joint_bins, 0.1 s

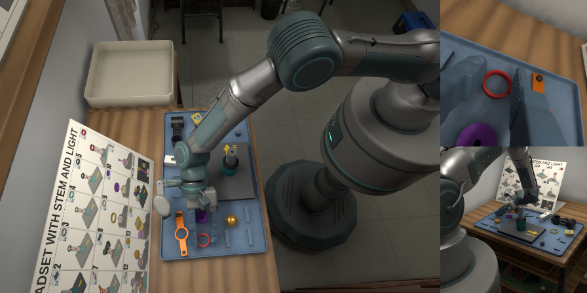R joints -25 70 81 78 56 31, 528 461 24, -24 79 -57, 94 34 7, 34. Torso joints 263. Camera 464 571 801, 8 -48 -88, -98 -22 3

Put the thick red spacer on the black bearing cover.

128 127 129 128 128 128 63 128
